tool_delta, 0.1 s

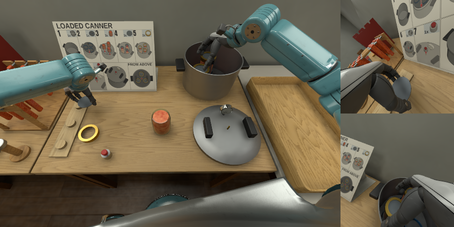R 132 333 496, -43 91 -1, -4 -1 100, 85, tips 15 -4 124, 24 97 126, 6 97 126. L -361 455 380, 0 100 0, 95 0 -30, 63, tips 16 -8 125, 24 -85 125, 6 -86 126. Base. Camera 1322, 0 82 57, 100 0 0

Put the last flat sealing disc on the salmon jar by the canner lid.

R519471497498510505499t500499500i500500500m500499500 L501541491500500510485t500497500i500502500m500502500 B500500500
